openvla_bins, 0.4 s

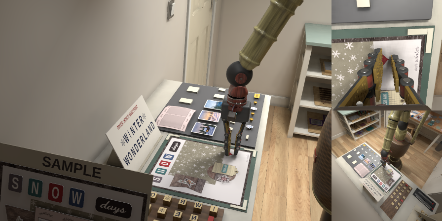R 231 133 1307, 0 89 45, 96 14 -26, 15. Base. Camera 729, 4 -89 -45

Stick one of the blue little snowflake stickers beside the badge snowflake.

145 80 144 128 128 128 72 128 128 128
